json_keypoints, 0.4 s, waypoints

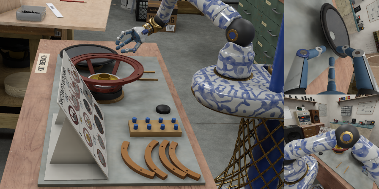R 490 -383 79, 81 41 -42, 58 -68 45, 32, tips 0 -26 146, 20 11 146, -21 12 146. Base. Camera 660 1609 796, -13 -89 -43, -99 11 7
{"arm": {"points": [393.0, -432.0, 129.6, 475.1, -364.9, 67.6, 505.4, -400.6, 91.3], "thumb": [0.0, -25.7, 146.3], "index": [20.3, 11.4, 145.7], "middle": [-20.5, 12.0, 146.1]}, "base": [0.0, 0.0, 0.000]}

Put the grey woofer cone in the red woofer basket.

{"arm": {"points": [402.8, -426.4, 124.3, 484.1, -358.5, 61.3, 516.1, -396.3, 86.5], "thumb": [0.0, -25.5, 147.0], "index": [22.4, 12.5, 146.4], "middle": [-22.1, 13.5, 146.8]}, "base": [0.0, -0.1, 0.000]}
